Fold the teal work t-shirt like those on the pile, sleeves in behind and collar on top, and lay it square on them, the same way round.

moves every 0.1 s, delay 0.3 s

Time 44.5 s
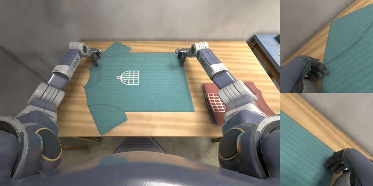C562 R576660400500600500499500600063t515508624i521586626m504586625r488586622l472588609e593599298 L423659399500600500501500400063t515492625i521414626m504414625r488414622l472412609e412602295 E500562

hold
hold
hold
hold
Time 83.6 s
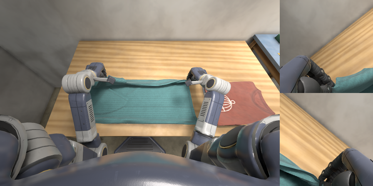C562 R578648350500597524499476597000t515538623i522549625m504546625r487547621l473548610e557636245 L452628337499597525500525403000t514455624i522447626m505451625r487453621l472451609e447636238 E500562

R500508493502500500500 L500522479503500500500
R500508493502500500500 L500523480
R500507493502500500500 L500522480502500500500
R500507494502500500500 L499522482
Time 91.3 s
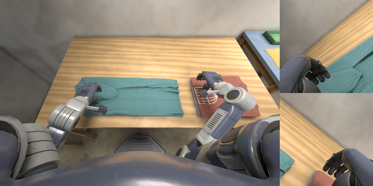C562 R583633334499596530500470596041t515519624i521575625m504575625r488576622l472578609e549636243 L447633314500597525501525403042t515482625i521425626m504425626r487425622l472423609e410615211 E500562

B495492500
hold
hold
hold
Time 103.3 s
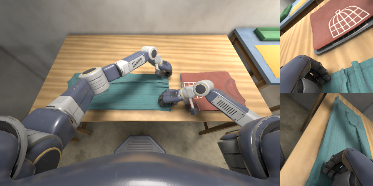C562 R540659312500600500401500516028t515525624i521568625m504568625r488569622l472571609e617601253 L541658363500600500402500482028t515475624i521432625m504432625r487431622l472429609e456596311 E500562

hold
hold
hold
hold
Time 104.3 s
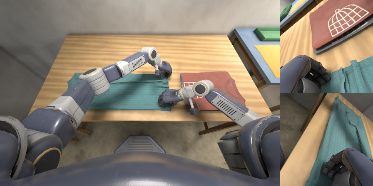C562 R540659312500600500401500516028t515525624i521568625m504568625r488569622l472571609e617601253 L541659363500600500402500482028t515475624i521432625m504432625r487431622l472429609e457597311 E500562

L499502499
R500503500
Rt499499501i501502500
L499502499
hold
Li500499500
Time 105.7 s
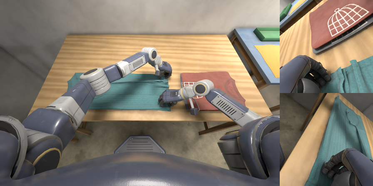C562 R541659312500600500401500516022t515528625i521565626m504566625r488565622l473567609e617601254 L541659363500600500402500482022t515473625i521434625m504436625r487436622l472433609e458597311 E500562

R500503500t500506500i500492500m500494500r500494500l500495500 Lt500493499i500504500m500505500r500506500l500505500
Rt500502500i500491499m500494500r500494500l500495500 Lt501494500i500505500m500505500r500506500l501505500
R500503499i500490498m500494499r500494500l500494500 Lt501494500i500505500m500505500r500506500l501505500
Rt500501499i500490498m500494500r500494499l500494500 L499503499t501493500i500506500m500505500r500506500l500505500
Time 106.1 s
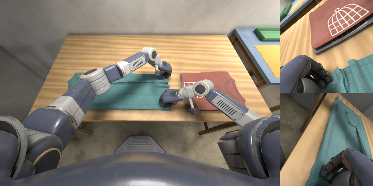C562 R541659312500600500401500516013t515531625i521560627m504559626r488557622l472560609e617601253 L541659363500600500402500482013t514468625i521438625m504442625r487442622l472439609e458597311 E500562

Rm500494500r500494499l500494500 Lt501497499i500507500m500506500r500506500l500505500
Rm500494499l500495500 Li500508500m500506500l500505500
Rt501510498i499496498m500497498 L499503498i500509498l500504500
Rt503524493i498489496m501495497 Lt501490498m500502499l500503500
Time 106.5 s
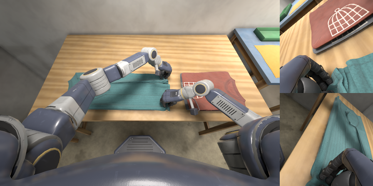C562 R541659312500600500401500516006t514531625i522551626m504552626r487550622l472553610e617601253 L541659363500600500402500482005t515465626i521443626m504448626r487450622l472446609e458597311 E500562

Rt505535485i498483492m501492495 Lt503476492i499511495m501505496
Rt505536483i498481491m501490494 Lt505464484i498515492m501509494
Rt505536483i498480490 Lt505461481i497518491m501512494
Rm500489494 Lt505462481
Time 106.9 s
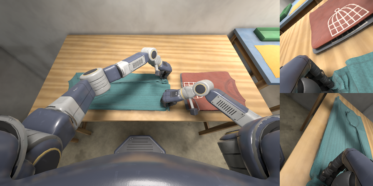C562 R540659312500600500401500516001t514534624i521550625m504551626r487547621l472549609e617601253 L541659363500600500402500482000t514465625i521451625m504451626r487453622l472451609e457597311 E500562

Rm500488494
Rt505536483
hold
hold
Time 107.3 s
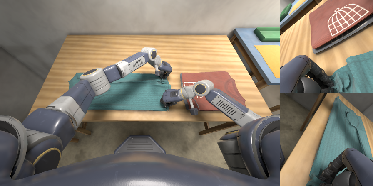C562 R541659312500600500401500516001t514535624i522549625m503551626r487547621l472549609e617601253 L541659363500600500402500482000t516462625i523449626m507451626r487453622l472451609e457597311 E500562

R500504499 L500503498
R500503499
R500503499500500500500
hold
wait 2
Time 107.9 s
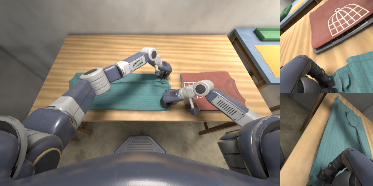C562 R541659312500600500401500516001t515535624i522549625m505552626r487547621l472549609e617601253 L541659363500600500402500482000t516462625i523449626m507451626r487453622l472451609e458597311 E500562

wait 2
L499503498
hold
R500502499 L499502498
R500500499 L499500499
R500497499500500501500 L499496499m498512493
R500493499 L499492499500500499500i496520490
R500488499500500501500 L499487500
R499483499500500502500 L499482500501500499500
R500480499 L498479501i497521490
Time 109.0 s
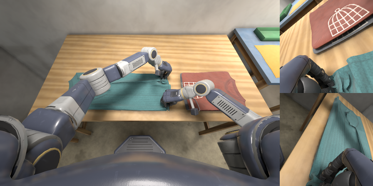C562 R541658312499600500401499516000t514536624i522550625m505552626r487547621l472549609e617601252 L541658363500600500402500482000t516461625i523449626m504452626r487453622l472451609e456597311 E500562

R500477499501500502500 L498476501500500499500
R499475499501500503500m500487493 L499474501500500498500i497522490
R499474499500500503500 L498473501
R499473499500500503500 L498472501t505464481
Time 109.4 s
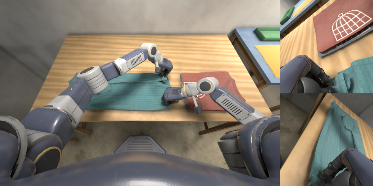C562 R541650312497600500401497516000t514536624i522550625m505552626r487547621l472549609e618599251 L541650364501600501402502482000t515460624i522448626m502453625r487453622l472451609e454594312 E500562

R499473499501500504500e504492501 L498472501e497485507
R499473499501499504500 L498472501
R499472500500499504500 L498472501500501499500
R498472500500500504500 L498472501
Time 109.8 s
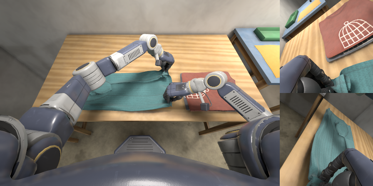C562 R541638312492600501402492516000t515536624i522550625m509552627r487547621l472549609e620596251 L541638365503600501402503482000t515461625i522449626m502453625r487453622l472451609e452589315 E500562

R498473499501500504500 L497472501
R498473499501499504500 L497472501
R497473499500499503500e503491508 L497472500500501499500
R496473499500499503500e504489509 L496473500
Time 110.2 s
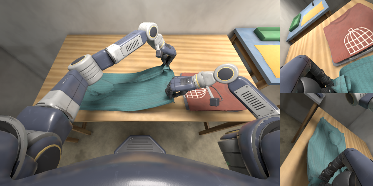C562 R540626312485599502402485516000t515536624i522550625m509552627r487547621l472549609e621593251 L540626366504600501402504483000t515461625i522449626m502453625r487453622l472451609e451584317 E500562

R496473499e504490508 L495473500
R495473499501499502500e503490510 L494472499500501499500
R493473499501499502500e502489512 L493472499
R491474499500499502500e502489514 L491473499500501499500
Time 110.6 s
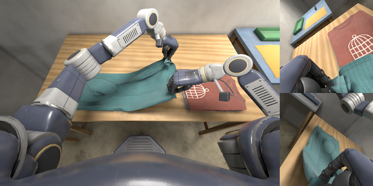C562 R539614312480598503403480514000t515536624i522550625m509552627r487547621l472549609e623589254 L539614366505600501401505484000t515461625i522449626m502453625r487453622l472451609e450579318 E500562

R490475499500499502500 L489474499500501499500
R489476499 L487475499500501498500
R488476499500499501500 L488476499e491489501
R488478499 L488479499501500499500
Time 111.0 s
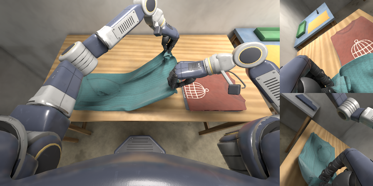C562 R536602312478597503403478513000t515536624i522550625m509552627r487547621l472549609e624584260 L536602366506600501401506485000t515461625i522449626m502453625r487453622l472451609e448574319 E500562

R489482499500500501500 L489482498500501499500
R491485499500500501500 L490484499500501499500
R492487499500499501500e500490509 L492487499
R494491499e500491507 L494490498500500499500
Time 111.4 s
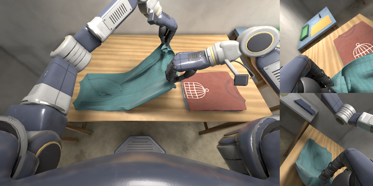C562 R531592312477597503404476512000t515536624i522550625m509552627r487547621l472549609e624579267 L531593366508600501401508486000t515461625i522449626m502453625r487453622l472451609e444570320 E500562

R496494499 L495493498
R497496499 L497496499
hold
L499499499
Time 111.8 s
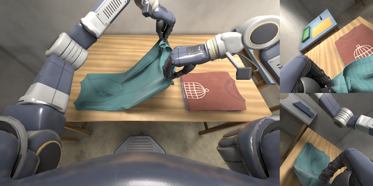C562 R528588312475597503404475511000t515536624i522550625m509552627r487547621l472549609e624575270 L528588366510600501401510487000t515461625i522449626m502453625r487453622l472451609e442569320 E500562

hold
hold
hold
hold
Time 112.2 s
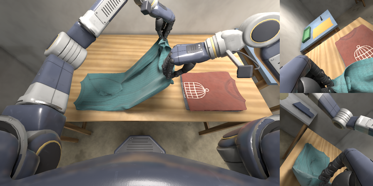C562 R528587312475597503404475511000t515536624i522550625m509552627r487547621l472549609e623575270 L528587366510600501401510487000t515461625i522449626m502453625r487453622l472451609e442568320 E500562

L497499499
hold
hold
hold
hold
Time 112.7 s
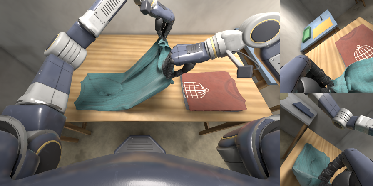C562 R528587312475597503404475511000t515536624i522550625m509552627r487547621l472549609e623575270 L527587366510600501401510487000t515461625i522449626m502453625r487453622l472451609e442568320 E500562

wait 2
R497499499 L497499498
R494498499 L494499499
R491498499 L491499499
R487498499 L488498499
R483498498500500499500 L484498499500501500500
R481498498 L480498499
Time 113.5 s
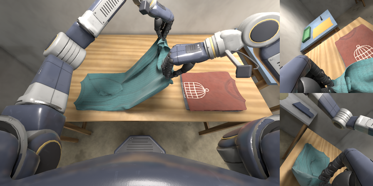C562 R527587312475597503404475511000t515536624i522550625m509552627r487547621l472549609e623574272 L526587366509600501401510487000t515460625i522449626m502453625r487453622l472451609e440569319 E500562

R477498499 L477498499
R474498499500500499500e490484524 L474498499e482501496
R472498499e488480526 L472498499e481501495
R471498499501500499500 L471498500e482502495
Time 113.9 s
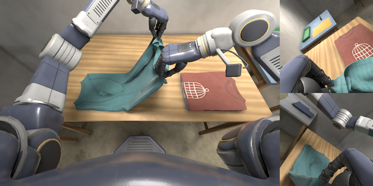C562 R520586312476597502403476511000t515536624i522550625m509552627r487547621l472549609e620571280 L519586366510600501401510488000t515460625i522449626m502453625r487453622l472451609e435570318 E500562

R471498499501500499500 L471499500
R471498500500500499500 L472499499
R471499499500500499500 L472499499
R471500499500500499500 L472500499
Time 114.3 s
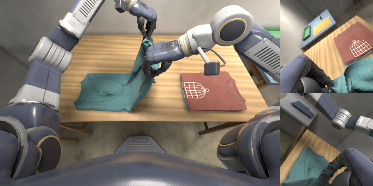C562 R508586312478598503403478511000t515536624i522550625m509552627r487547621l472549609e614562291 L507586367510600501401510487000t515460625i522449626m502453625r487453622l472451609e427571316 E500562

R471502499500501499500e476485522 L472502498501500499500
R472504499500501499500e477484519 L472504499
R473507498500500499500 L472507499500499499500
R474509499500501498500 L473510499500498498500e483509489
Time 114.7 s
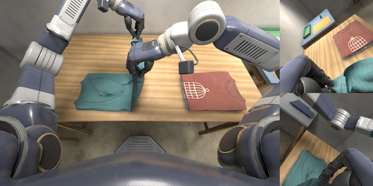C562 R495586312480598502403480511000t515536624i522550625m509552627r487547621l472549609e604556302 L494586367510600501401510488000t515460625i522449626m502453625r487453622l472451609e419574313 E500562

R475512499 L475512499500498498500
R475514499500501499500 L475513498500498498500
R476514498500501499500 L476514499500498499500
R477514499501501499500 L477515499500498499500
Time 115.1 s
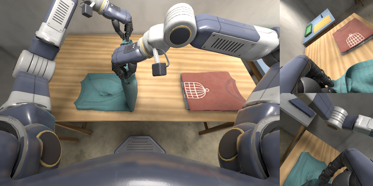C562 R483590312483599502402483512000t515536624i522550625m509552627r487547621l472549609e593551309 L482590367513599502402513486000t515460625i522449626m502453625r487453622l472451609e412579308 E500562

R477515499501500498500 L477516499500498499500
R478516499500501498500e473499510 L478516499500498499500
R480517499e476502508 L480517499501498499500
R482517499500501499500e478505507 L482517498501498499500
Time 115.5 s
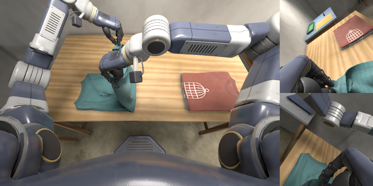C562 R472596312486599502402485513000t515536624i522550625m509552627r487547621l472549609e581551315 L472597367515599503403515483000t515460625i522449626m502453625r487453622l472451609e407585302 E500562

R485516498e481506506 L485516498
R488514499500500499500e483504504 L487514499500499499500
R491511499500500499500e486504503 L490511500e496505494
R493509499500501499500 L493509499500499500500
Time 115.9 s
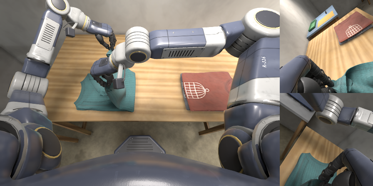C562 R463604312488599502402488515000t515536624i522550625m509552627r487547621l472549609e572552319 L463604366517599504404517480000t515460625i522449626m502453625r487453622l472451609e404590297 E500562

R495506499 L496505499
R498504499 L498504498
R500501498
R500500498 L501500499
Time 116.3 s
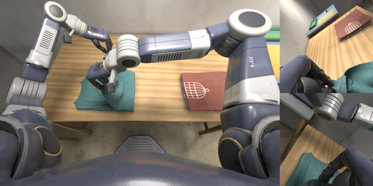C562 R459609312490600502402490516000t515536624i522550625m509552627r487547621l472549609e567553320 L458609367517598504404518479000t515460625i522449626m502453625r487453622l472451609e402592294 E500562

hold
R501499499
hold
hold
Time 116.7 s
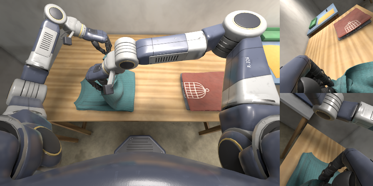C562 R458610312490599502402490516000t515536624i522550625m509552627r487547621l472549609e566554320 L458610367517598504404518479000t515460625i522449626m502453625r487453622l472451609e402593294 E500562

R502499498 L502498499
R503499498 L503498499
hold
hold
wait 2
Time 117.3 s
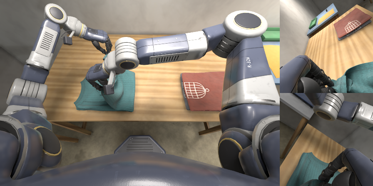C562 R459610312490599502402490516000t515536624i522550625m509552627r487547621l472549609e567554320 L458610367517598504404518479000t515460625i522449626m502453625r487453622l472451609e402592294 E500562

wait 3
R499500499 L499499499
R497500498500500499500 L497500499500499499500
R493500498 L494500499
R490501498 L491501499500499500500
R488502498500500499500 L487502500500498500500
R485503497 L484503500500498499500
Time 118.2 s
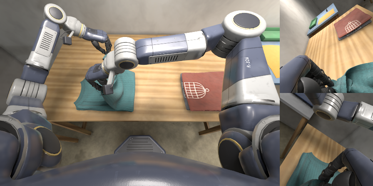C562 R457610312491600502402491516000t515536624i522550625m509552627r487547621l472549609e564554320 L457610367518598504404519478000t515460625i522449626m502453625r487453622l472451609e402593294 E500562

R481505497500500498500e476500501 L481504500500498499500
R479507498500500498500e474501501 L480506500501498499500e494500494
R479508498500501498500e474504500 L479508500501497500500
R480510498499501498500e474505499 L479509500500498500500
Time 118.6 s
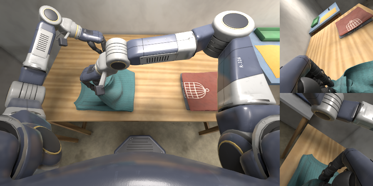C562 R451611311492600501402492516000t515536624i522550625m509552627r487547621l472549609e556554321 L451611367519598505405519475000t515460625i522449626m502453625r487453622l472451609e400594292 E500562

R481512498499500498500 L481512499500498499500
R482514499500500498500 L483514499
R484516499500501498500 L484515500500498500500
R485517498500501498500 L484516500
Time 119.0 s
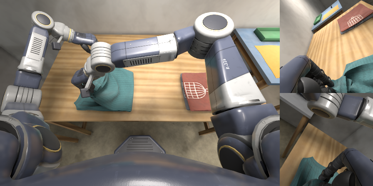C562 R441616311496600500401497517000t514536624i522550625m509552627r487547621l472549609e545556320 L441616368520598506406521472000t515460625i522449626m502453625r487453622l472451609e398595288 E500562

R485518498500501498500 L485518499501499500500
R486518499 L486518499501499500500
R486518499500500498500e480508494 L487519499500498500500
R487518499500501498500 L487519499
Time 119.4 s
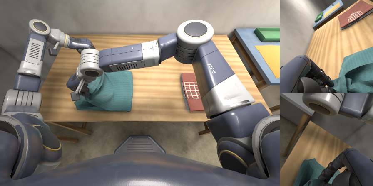C562 R434624311500600500402500517000t514536624i522550625m509552627r487547621l472549609e535561319 L433623368520598506407521470000t515460625i522449626m502453625r487453622l472451609e398598286 E500562

R487519499500501498500 L487519499500499499500
R487519499 L487518498501499499500
R487519499500501498500 L488519498501498500500
R488519499500501498500 L488519499500498500500
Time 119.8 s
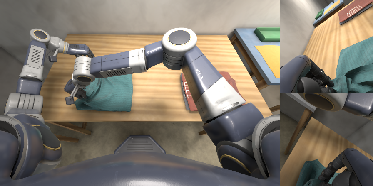C562 R428632311504600499402504519000t514536624i522550625m509552627r487547621l472549609e527565316 L427632368521598507408522468000t515460625i522449626m502453625r487453622l472451609e399600284 E500562

R489519498500501498500 L489519499
R489519499500501499500 L490519499501499500500
R491517499500501499500 L491517499501498499500
R493515499500501499500e485508490 L493515499
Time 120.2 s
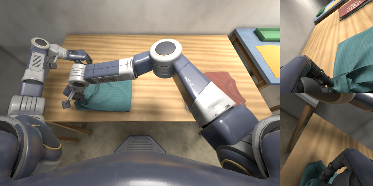C562 R422641311507600499402507519000t514536624i522550625m509552627r487547621l472549609e519571311 L421641368522597508409523466000t515460625i522449626m502453625r487453622l472451609e400602284 E500562

R494512499e489505492 L495512499500499500500
R496509499500500500500 L496509499
R498506499 L498505499
R499504499 L499503499
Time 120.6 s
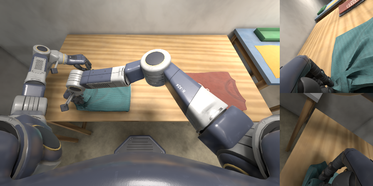C562 R417649311509600498403509521000t514536624i522550625m509552627r487547621l472549609e514575307 L417649368523597509410525465000t515460625i522449626m502453625r487453622l472451609e401603284 E500562

R500502499500501500500
hold
hold
hold
